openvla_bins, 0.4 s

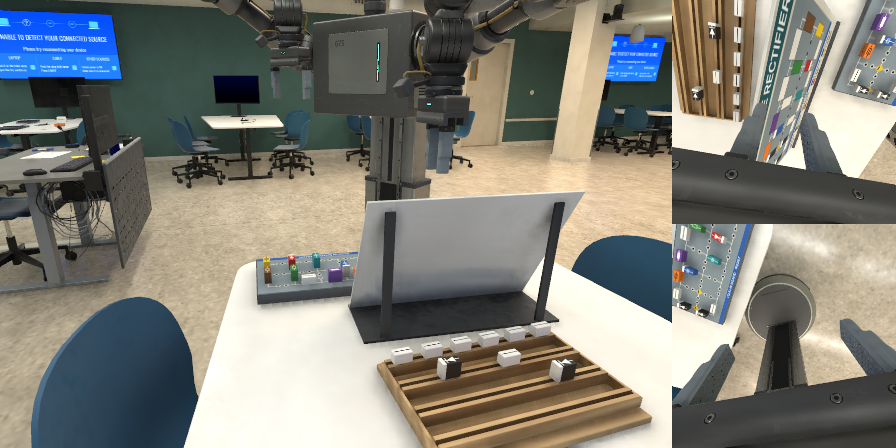R -126 -364 1146, 0 95 32, -76 -21 62, 110. L 185 -108 748, -1 96 29, -21 -29 93, 36. Base. Camera 479, 0 -95 -32

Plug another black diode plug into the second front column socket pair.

128 128 128 128 128 128 255 143 164 68 136 125 126 83 128 128 128
